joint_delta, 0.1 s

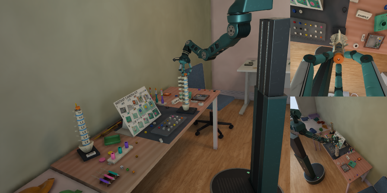R joints 63 53 56 43 -113 93, 385 -447 359, 0 0 -100, -76 -64 0, 35, tips 0 -25 152, 22 13 152, -22 13 152. Torso joints 819. Base. Camera 474 1413 841, 14 -93 -33, -99 -11 -12

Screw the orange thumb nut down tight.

R500499501500500500498t500502500i498498500m502499500 B500500500
